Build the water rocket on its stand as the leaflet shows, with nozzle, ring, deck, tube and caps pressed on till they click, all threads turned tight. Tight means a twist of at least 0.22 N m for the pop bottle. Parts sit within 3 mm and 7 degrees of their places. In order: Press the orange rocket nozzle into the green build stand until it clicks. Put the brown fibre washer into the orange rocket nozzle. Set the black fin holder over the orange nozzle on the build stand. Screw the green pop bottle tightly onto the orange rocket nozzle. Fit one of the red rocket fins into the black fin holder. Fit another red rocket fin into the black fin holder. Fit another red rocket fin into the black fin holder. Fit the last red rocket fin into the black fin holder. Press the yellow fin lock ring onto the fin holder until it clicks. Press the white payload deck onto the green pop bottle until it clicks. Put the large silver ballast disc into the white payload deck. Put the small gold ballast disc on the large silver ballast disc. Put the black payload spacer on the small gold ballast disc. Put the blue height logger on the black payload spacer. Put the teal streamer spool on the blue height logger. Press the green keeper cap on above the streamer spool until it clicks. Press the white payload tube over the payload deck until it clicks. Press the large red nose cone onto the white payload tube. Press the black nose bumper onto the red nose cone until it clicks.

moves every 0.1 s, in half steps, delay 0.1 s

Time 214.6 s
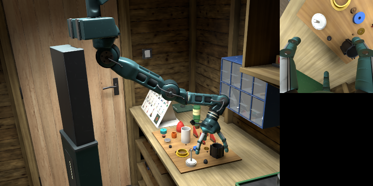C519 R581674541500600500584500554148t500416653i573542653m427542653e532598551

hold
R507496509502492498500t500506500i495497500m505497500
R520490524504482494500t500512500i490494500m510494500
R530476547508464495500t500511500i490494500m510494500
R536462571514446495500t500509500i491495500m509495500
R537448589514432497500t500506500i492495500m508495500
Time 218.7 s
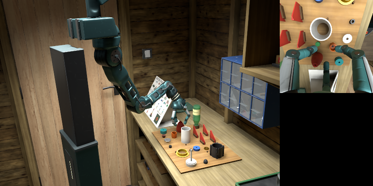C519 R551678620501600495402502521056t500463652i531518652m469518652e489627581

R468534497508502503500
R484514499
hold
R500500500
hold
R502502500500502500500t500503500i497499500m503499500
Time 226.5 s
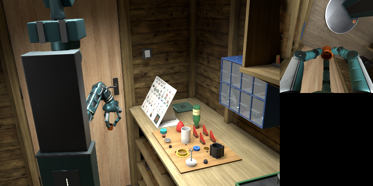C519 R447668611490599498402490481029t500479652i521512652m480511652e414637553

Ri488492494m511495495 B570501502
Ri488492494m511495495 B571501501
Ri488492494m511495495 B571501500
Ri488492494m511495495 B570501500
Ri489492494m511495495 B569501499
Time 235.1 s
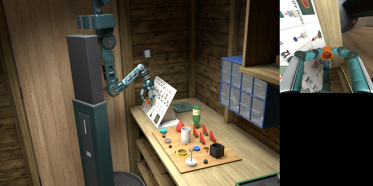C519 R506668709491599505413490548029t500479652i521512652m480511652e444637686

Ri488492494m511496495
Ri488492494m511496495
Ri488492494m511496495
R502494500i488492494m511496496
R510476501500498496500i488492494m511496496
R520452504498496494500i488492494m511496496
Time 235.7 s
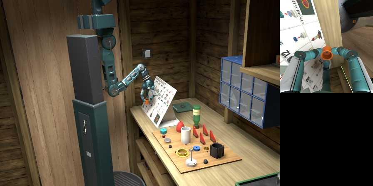C519 R506667709491599505413489548029t500479652i521512652m480511652e444637686

R533422509499494490500i488492495m511496496
R549400516499490488500i488492494m511496495
R566396525499486488500i488492494m511496495
R579400534499482490500t501509496i488491494m512495495
R589408539497478490500i488491494m512496495
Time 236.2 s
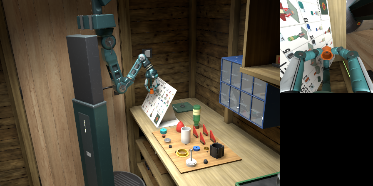C519 R517646712500600504409499541029t500479652i521512652m480511652e460634695

R595414542495476492500i488492494m511496496
R597414542493476491500i488492494m511496496
R593416542494474494500i487491494m512496496
R589422545494474498500t501510496i486490493m514494494
R587438547494472502500t501512495i485489492m516493493
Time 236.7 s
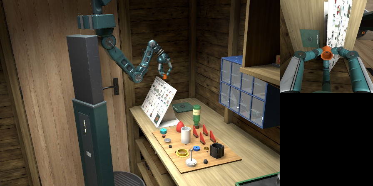C519 R543621724507600500402507520029t500479652i521512652m480512652e489619709

R582470551496472506500t501512495i484489492m517493493
R580504553497472510500t501512495i484489492m517493493
R586542555497470508500t501512495i484489492m516493493
R590570557502470504500i484489491m516493492
R578594552504474502500t501512495i484489491m516493492
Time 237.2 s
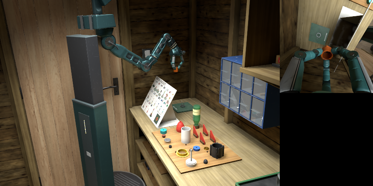C519 R567616737501600496400500492028t500479652i521512652m480511652e504601716

R563612543506480498500i484489491m516493492
R544626532506486496500t501512495i484489492m516494493
R526632520t501512495i484489492m516494492
R509630509504498498500t501512495i484489492m516494492
R498618504504498498500t501512495i484489492m516494493
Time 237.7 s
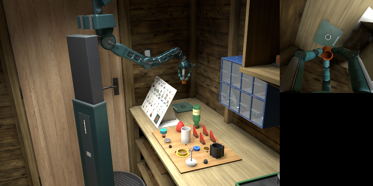C519 R583646748499600498403499475028t500479652i521512652m480511652e507598716

R492592499t501512495i484489492m516494493
R492562497t501512495i484489492m516494493
R494530498t501512495i484489492m516494493
Rt501508497i489492495m511496496
Ri488492495m511497496
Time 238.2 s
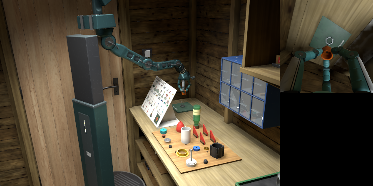C519 R582667748500600500403500474028t500479652i521512652m480511652e506600715

Ri488491494m511496496
R500502500i488491494m511496496
R500512500i488491494m511496496e500512500
R500528500i488491494m511496495e500528500
R500542500i488491494m512496495e502538500
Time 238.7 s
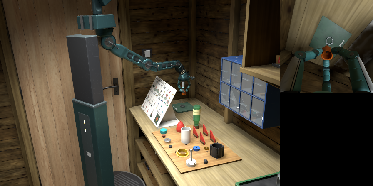C519 R582668748500600500403500475029t500479652i521512652m480512652e506601715

R500544502i488492494m512496495e502540500
R500540500i488491494m511496496e500540500
R500528500i488491494m511496496e500536500
R500512500i488491494m511496496e500520500
Ri488492494m512496495
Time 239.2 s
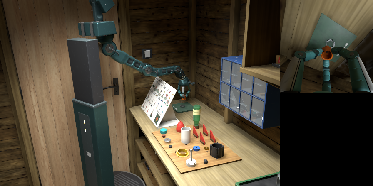C519 R582679748500600500403500475029t500479652i521512652m480512652e506611715

Ri488492494m512496495
Ri488492494m512496495
Ri488492494m512496495
R500496500i488492494m512496495
R500480502i488492494m512496495
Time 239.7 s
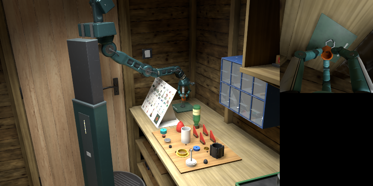C519 R582679748500600500403500475029t500479652i521512652m480512652e506612715

R498466504500498500500i488492494m512496495
R491470511500496500500i488492494m512496495
R484486523500496500500i488492494m512496495
R475506538500492502500i488492494m512496495
R468520552500488500500i488492494m512496495
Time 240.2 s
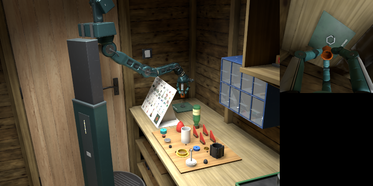C519 R579673752500600500404500472029t500479652i521512652m480512652e504614716

R459528561500486500500i488492494m512496495
R455530561500486500500i488492494m512496495
R464522549500490500500i488492494m512496495
R475514532500494500500i488492494m512496495
R489506515i488492494m512496495
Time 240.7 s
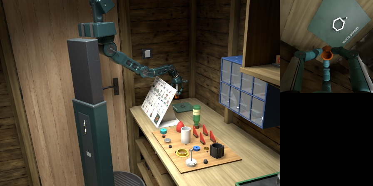C519 R569680767500600500408500461029t500479652i521512652m480512652e499615723

Ri488492494m512496495
Ri488492494m512496495
Ri488492494m512496495
Ri488492494m512496495
R498490500i488492494m512496495e500490500
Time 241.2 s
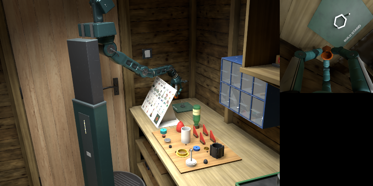C519 R568680768500600500408500461029t500479652i521512652m480512652e498615724

R498478500i488492494m512496495e500478500
R500476500i488492494m512496495e500474500
R500486500i488492494m512496495e500484500
Ri488492494m512496495
R500500500i488492494m512496495
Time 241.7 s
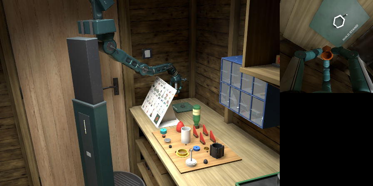C519 R568676768500600500408500461029t500479652i521512652m480512652e498611724

Ri488492494m512496495
Ri488492494m512496495
Ri488492494m512496495
Ri488492494m512496495 B499500493
Ri488492494m512496495 B497500477
R502500498i488492494m512496495 B495500460
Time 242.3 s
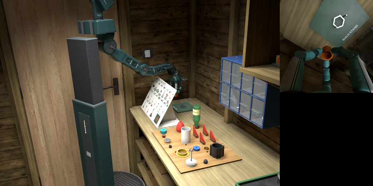C519 R569676767500600500408500461029t500479652i521512652m480512652e498611723

R502498494i488492494m512496495 B494500453
Ri488492494m512496495 B495500460
Ri488492494m512496495 B497500477
R498500504i488492494m512496495
R497502510i488492494m512496495
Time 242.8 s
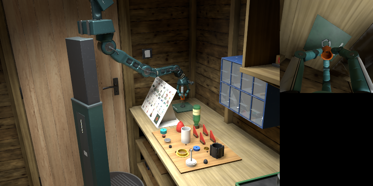C519 R579676744500600500403500474029t500479652i521512652m480512652e503611711

Ri488492494m512496495
Ri488492494m512496495
Ri488492494m512496495
R500498496i488492494m512496495
Ri488492494m512496495
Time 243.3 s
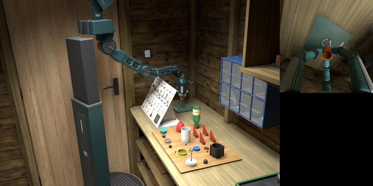C519 R579676745500600500403500474029t500479652i521512652m480512652e503611712

Ri488492494m512496495
Ri488492494m512496495
Ri488492494m512496495
R500506500i488492494m512496495
R500518500i488492494m512496495
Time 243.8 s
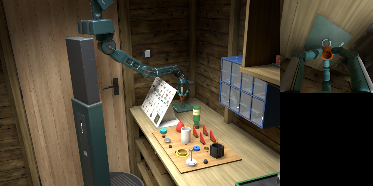C519 R579676745500600500403500474029t500479652i521512652m480512652e503611711

R500518502500498500500i488492494m512496495
R502508502i488492494m512496495
Ri488492494m512496495
Ri488492494m512496495
Ri488492494m512496495
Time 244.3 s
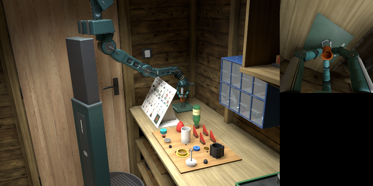C519 R579679746500600500404500473029t500479652i521512652m480512652e504610712

R500506498500504498500i488492494m512496495
R500516498500508498500t501508497i488492494m512496495
R500520500i488492494m512496495
R500520502500502498500i488492494m512496495
R500526500i488492494m512496495
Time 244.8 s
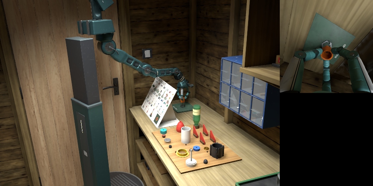C519 R579682745501600500403501477029t500479652i521512652m480511652e504609712

R500534500i488492494m512496495
R500524500i488492494m512496495
Ri487491493m513496494
R500502500i488492494m512496495
Ri488492494m512496495
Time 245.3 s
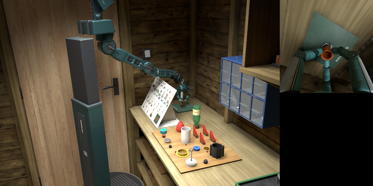C519 R579688745502600500403502477029t500479652i521512652m480511652e507605714

Ri488492494m512496495
Ri488492494m512496495
R500504500i488492494m512496495e506494504
R500512500i488492494m512496495e506500504
R500516500i488492494m512496495e504512502
R500512500i488492494m512496495e502514502
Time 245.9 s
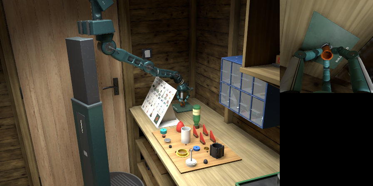C519 R579689745502600500403501477029t500479652i521512652m480511652e507604714

Ri488492494m512496495e502506502
Rt501509496i487491493m513496494e502500502
Ri486491493m514495494e500502502
Rt501508497i488492494m512496495e500504502
Ri488492494m512496495e502500502
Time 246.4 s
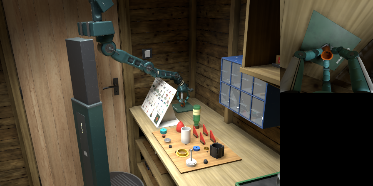C519 R579691745502600500403502477028t500479652i520512652m480511652e507606714

Ri488492494m512496495e502500502
R500500500t501509497i487491494m513496495
Rt501517492i479487488m523490488
Rt501525486i469481479m532485479
Rt501525486i469481478m533484478
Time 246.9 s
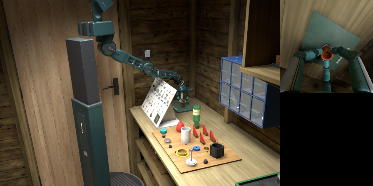C519 R579691745502600500403502477028t500479652i520512652m480511652e507606714

Ri469481478m533485478
Rt501524486i468480477m534484477
Rt501523487i469481478m533484478
Rt501523487i469481478m533485478
R500506500i469481478m533485478e502504500
R500520500i469481478m533485478e502516500
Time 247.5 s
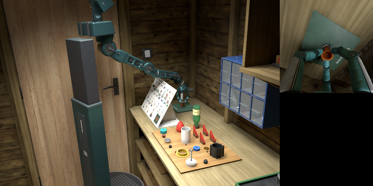C519 R579691745502600500403502477027t500481651i520512652m480511651e507606714

R500532500t501526486i466480475m536483475e500530500
R500540500t501529483i462478471m539481471e500534500
R500536500t500533479i460477467m540477467e498524500
Rt500533478i459477466m540477467e496512500
hold
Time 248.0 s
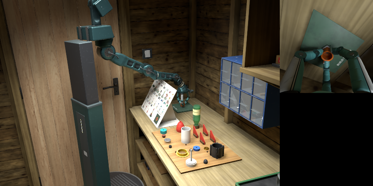C519 R579693745503600501403503476026t500481651i520511651m481511650e508612714

hold
hold
R496528500e496502500
R496516500e496492500
R496502500e496480500
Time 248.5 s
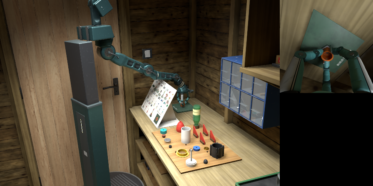C519 R579693745502600500403502476026t500481651i520511651m481511650e508611714

R498492500e496476500
R498490500e498484500
hold
hold
hold
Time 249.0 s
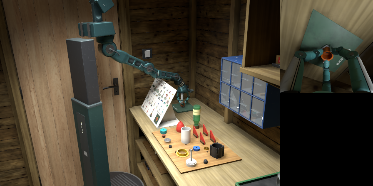C519 R579693745502600500403501477026t500481651i520511651m481511651e507607714

Rt500523488i471483481m529483481
R500490500t500506498i492495497m508495497
Rt500499500i501500500m499500500
Rt500499499
Rt500499499i501500499m499500499
R498498500t500498499i501500499m499500499
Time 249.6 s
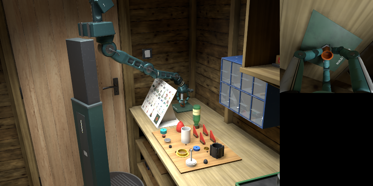C519 R579692745502600500403502477031t500479651i522513652m478513652e507608714

Rt500493501i504502500m496502500
Rt500493501i505503500m495503500
Rt500494502i504502501m497502501
Rt500497501i501501501
Rt500498500
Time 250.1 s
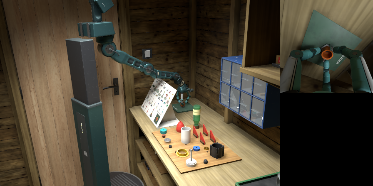C519 R579691745502600500403502477044t500471652i527515652m474515652e507608714

Rt500499500
hold
R500502500
hold
R500500500
R500494500e496502498
R498484500e498488498
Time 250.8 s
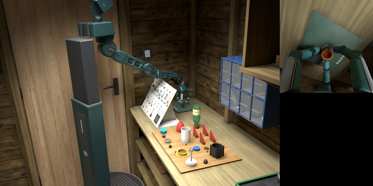C519 R579692745502600500403502477044t500470652i527515653m474515653e507608714

R498474500e500474500
R500476500e500474500
R500486500e500486500
Re500496500
hold
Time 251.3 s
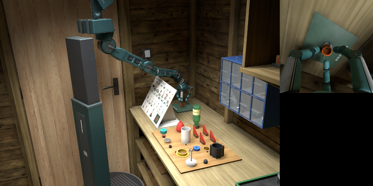C519 R579687745502600500403502477044t500470652i527515653m474515653e507603714

hold
R500500500
R500498500t500502500i498499500m502499500
R504482498t500506498i492496497m507496497
R508462497500502500500t500501500i499499500m501499500
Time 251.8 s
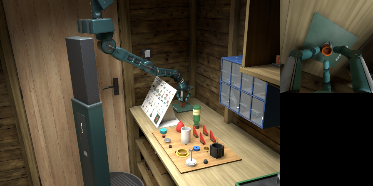C519 R579686745501600500403501477042t500471652i525515653m475515652e507603714

R511438487498506500500t500506498i492496497m507496497
R508422471498508500500t500498501i502501501m498501501
R507424442500512500500t500499501
R505438414500518502500m497502502
R507458392500526502500
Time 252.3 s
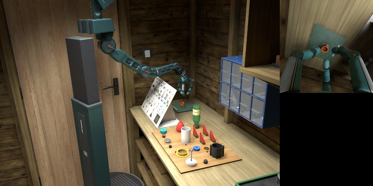C519 R581668736502600499401502485037t500473652i523513652m477513652e502612708

R508476378500530502500
R502486372498532502500
R494486373498532502500
R486488374498534500500
R478492376498534500500
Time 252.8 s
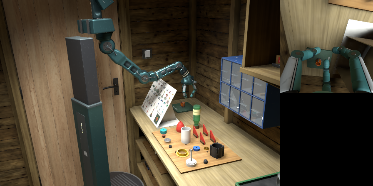C519 R581662702501600499401501514038t500472653i524514652m476514653e501619694

R470494377500534502500
R464496379500536502500
R457500380498536502500
R451504384498536502500
R443508389500536500500
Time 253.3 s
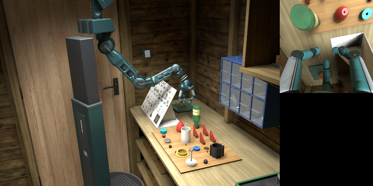C519 R571661668500600499411500546038t500472653i524514652m476514653e494625680

R434510392500538500500
R426514396500538500500
R424518402500538500500
R415520407500540500500
R411522413498540500500
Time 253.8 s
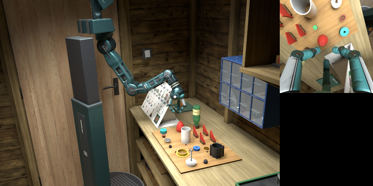C519 R552665639500600500434500575038t500472653i524514652m476514653e483632670

R414532425498538500500
R425544440500532500500
R443564457500524502500
R462582475498516502500
R479576488498508500500
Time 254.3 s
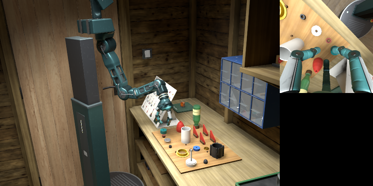C519 R532678622500600500459500591038t500472653i524514652m476514653e469638667

R490558497
R496532502
R500512502
hold
hold
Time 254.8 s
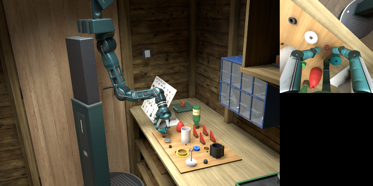C519 R529689622501600499461501592038t500472653i524514652m476514653e464639669

R500498500
hold
hold
R500498502
hold
R500498500
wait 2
R498518500
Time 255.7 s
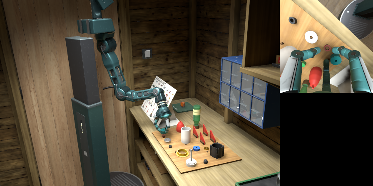C519 R529688622500600499461501592038t500472653i524514652m476514653e464639669

R496536500
R496540500
R498534500
R498526500
R500518502
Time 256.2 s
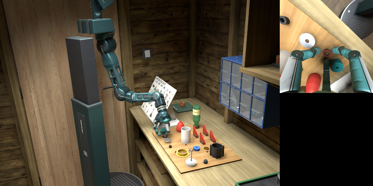C519 R529697622500600500461501592038t500472653i524514652m476514653e464640669

R500510502
hold
hold
R500496500t500505500i496498500m504498500
R500492500
Rt500505500i496498500m504497500
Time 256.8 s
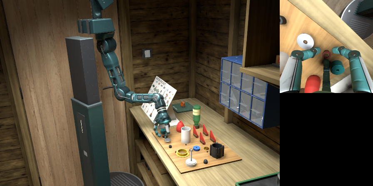C519 R529698622501600499461501592037t500474653i523513652m477513653e463640670

Rt500505500i496498500m504497500
Rt500505500i496498500m504497500
Rt500505500i496498500m505497500
Rt500505500i496498500m505497500
Rt500502499i498499499m502499499
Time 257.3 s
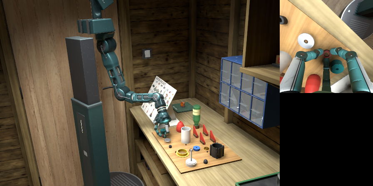C519 R529698622500600499461501592022t500482653i518510653m483510653e463640670

R500496500t500504497i493496496m506496496
R500478498t500505497i492496496m507496496
R504454496
R508424497i494497497
R514400501500498502500
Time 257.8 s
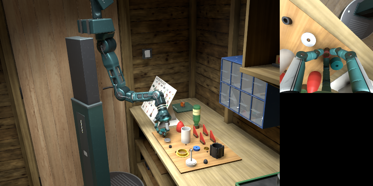C519 R529692622501600499461501592020t500482652i517510652m484509652e464640669

R525390512500492502500
R534396525500484502500
R549422536500478502500
R564454547502472502500
R579478565502464502500
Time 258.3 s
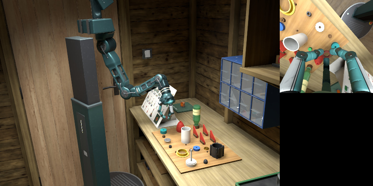C519 R537666626500600498452501587020t500482652i517510652m484509652e474636667

R590488577500460502500
R593494588500460502500
R589496595500460500500
R578498601500460500500
R572502606500460498500
